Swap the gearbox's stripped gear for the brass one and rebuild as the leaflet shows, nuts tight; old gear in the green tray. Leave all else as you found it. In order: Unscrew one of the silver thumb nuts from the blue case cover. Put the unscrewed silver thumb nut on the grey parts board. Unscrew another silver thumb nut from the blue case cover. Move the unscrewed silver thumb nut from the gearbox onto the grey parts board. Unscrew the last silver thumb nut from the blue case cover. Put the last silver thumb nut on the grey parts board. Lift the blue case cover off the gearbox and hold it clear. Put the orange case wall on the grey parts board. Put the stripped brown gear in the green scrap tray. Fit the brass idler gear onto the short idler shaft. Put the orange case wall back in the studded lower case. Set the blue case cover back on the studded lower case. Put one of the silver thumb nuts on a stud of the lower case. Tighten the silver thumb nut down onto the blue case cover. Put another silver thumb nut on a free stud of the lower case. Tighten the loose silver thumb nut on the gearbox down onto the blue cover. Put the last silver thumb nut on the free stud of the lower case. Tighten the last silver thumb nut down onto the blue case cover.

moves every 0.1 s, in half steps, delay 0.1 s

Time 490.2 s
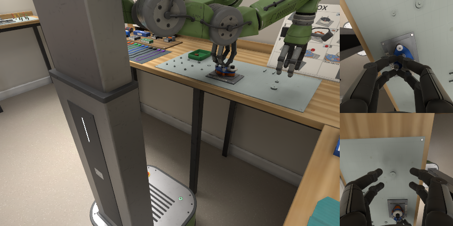C534 R603575432500600500436500423059t518462646i518538646m482538646r482462647e533532406 L553582468500600500585500553000t518508646i518495646m482495645r482508645e477532463

L496482500500498500500t500504501i500496500m500495501r500504501
L492464502500492500500t500516501i500482501m500482501r500516501
L482452509499486498500t500522501i500474501m500474501r500523501
L470444516500482500500t500520500i500477500m500477500r500521500
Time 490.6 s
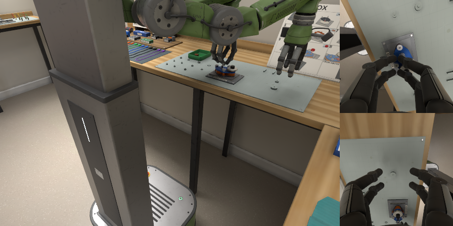C534 R603575432500600500436500423059t518462647i518538646m482538646r482462647e533532406 L552577468500600500583500556015t518517647i518486646m482485646r482516646e475528463

L456444525500476500500i500486500m500486500r500513500
L447446533500472500500e463482509
L446452534498474501500e466492509
L451458530499480503500e472494508
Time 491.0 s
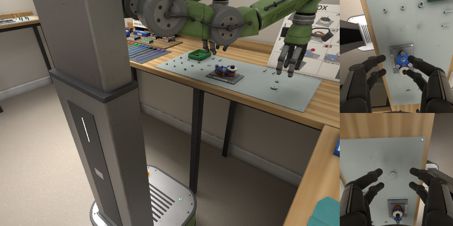C534 R603575432500600500436500423059t518462647i518538646m482538646r482462647e533532406 L543566474501600500571499570048t518533646i518468647m482467646r482533646e468525465

L458466524501486502500e480498505
L470476516501490502500
hold
L495496503
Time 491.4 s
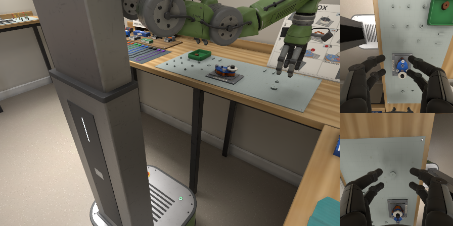C534 R603575432500600500436500423059t518462647i518538646m482538646r482462647e533532406 L536560478501600500565500576049t518533646i518468647m482467646r482533646e464525466

hold
hold
hold
hold
